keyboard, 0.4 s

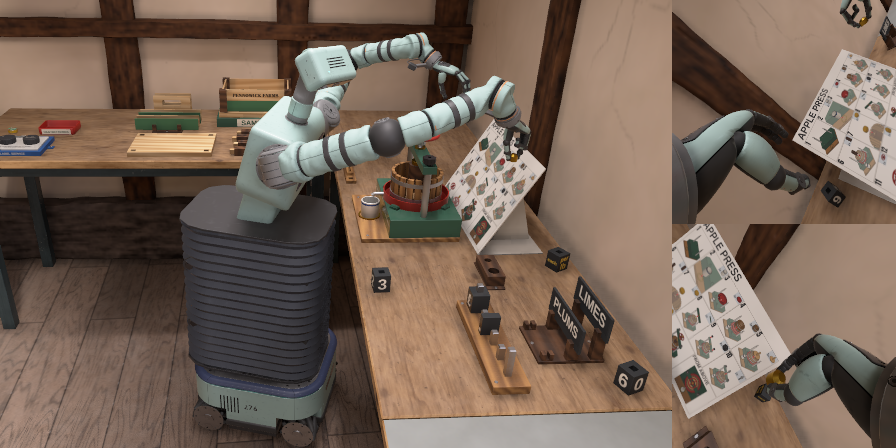R 484 605 1556, 0 100 0, 90 0 43, 9, tips 13 24 104, 13 52 106, 5 38 53. L 404 578 2022, 30 94 -15, -84 34 43, 56, tips 13 -5 104, 18 -73 105, 4 -73 105. Base. Camera 1689, 1 47 88, 100 -3 0

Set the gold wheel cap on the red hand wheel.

R> a50 r58 w51 q9 x9
